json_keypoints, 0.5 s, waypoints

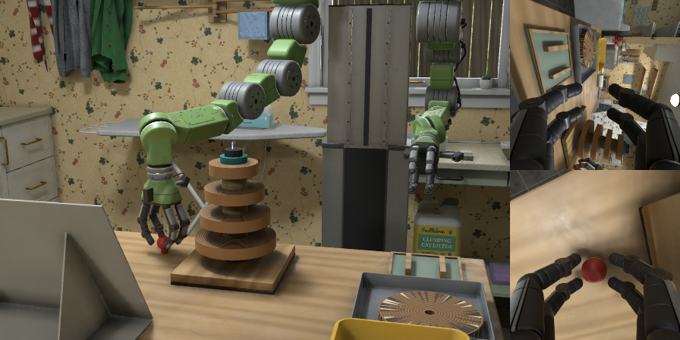R 591 -414 895, -1 0 -100, 35 94 0, 34, tips 19 -25 147, 18 26 147, -18 25 147, -18 -25 146. L 434 162 1029, 96 -8 -28, 28 -2 96, 32, tips 18 24 146, 18 -24 146, -18 -24 147, -18 25 147. Base. Camera 1856 139 1391, -94 -25 -24, -25 97 -2
{"right": {"points": [591.5, -414.5, 1015.3, 581.3, -439.5, 895.2, 600.1, -388.5, 895.3], "thumb": [18.7, -24.8, 146.8], "index": [18.4, 25.5, 146.5], "middle": [-18.4, 25.4, 146.8], "ring": [-18.4, -25.3, 146.5]}, "left": {"points": [318.7, 171.3, 1062.3, 440.8, 161.3, 1053.7, 426.3, 162.3, 1003.8], "thumb": [18.4, 24.0, 146.2], "index": [18.4, -23.9, 146.4], "middle": [-18.4, -24.1, 146.8], "ring": [-18.4, 24.7, 146.7]}, "base": [0.0, 0.0, 0.000]}

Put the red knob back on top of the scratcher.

{"right": {"points": [590.7, -414.4, 1009.2, 582.7, -435.5, 889.2, 598.4, -392.8, 889.2], "thumb": [18.7, -19.6, 146.3], "index": [18.4, 20.5, 146.2], "middle": [-18.4, 19.2, 146.4], "ring": [-18.4, -20.5, 146.2]}, "left": {"points": [318.4, 171.7, 1062.3, 440.4, 161.5, 1053.8, 426.0, 162.4, 1004.1], "thumb": [18.4, 23.4, 146.4], "index": [18.4, -24.2, 146.5], "middle": [-18.4, -24.0, 146.9], "ring": [-18.4, 24.6, 146.8]}}
